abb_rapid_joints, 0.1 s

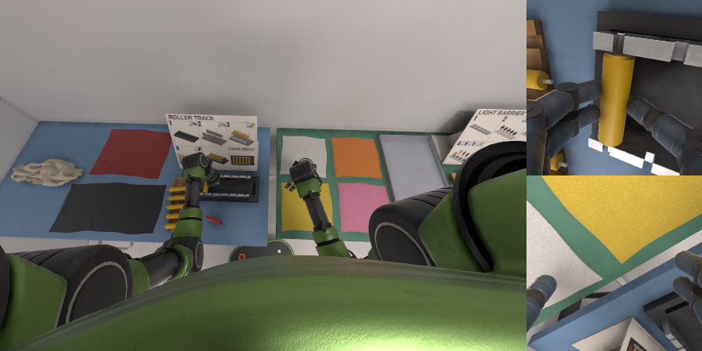R joints -7 -17 112 -28 -64 -123, 427 -212 927, 10 10 -99, -75 67 -1, 99, tips 0 -59 145, 12 58 147, -12 57 146. L joints -3 4 82 18 -88 81, 488 217 855, 8 37 -93, -17 -91 -38, 20, tips 0 19 145, 12 -18 147, -12 -18 147. Torso joints 781. Base. Head -9 66. Camera 92 -9 1764, 40 -6 -91, -15 -99 0
T_ROB_R: MoveAbsJ [-7.2,-16.8,112.1,-27.8,-63.9,-122.9], vmax, fine, tool0;
T_ROB_R: g_MoveTo 99.3;
T_ROB_R: Set_thumb [0.0,-58.9,145.4];
T_ROB_R: Set_index [11.5,57.5,146.6];
T_ROB_R: Set_middle [-11.5,57.5,146.4];
T_ROB_L: MoveAbsJ [-3.1,3.8,82.0,17.8,-87.7,81.3], vmax, fine, tool0;
T_ROB_L: g_MoveTo 19.7;
T_ROB_L: Set_thumb [0.0,18.6,144.7];
T_ROB_L: Set_index [11.5,-18.2,146.6];
T_ROB_L: Set_middle [-11.5,-18.3,146.7];
Set_torso [781.4];
Set_base [0.0,0.0,0.0];
Set_head [-8.6,65.8];

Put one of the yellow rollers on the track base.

T_ROB_R: g_MoveTo 99.8;
T_ROB_R: Set_thumb [0.0,-59.1,145.4];
T_ROB_R: Set_index [11.5,57.9,146.6];
T_ROB_R: Set_middle [-11.5,57.8,146.4];
T_ROB_L: g_MoveTo 24.6;
T_ROB_L: Set_thumb [0.0,21.6,144.7];
T_ROB_L: Set_index [11.5,-21.2,146.7];
T_ROB_L: Set_middle [-11.5,-21.3,146.7];
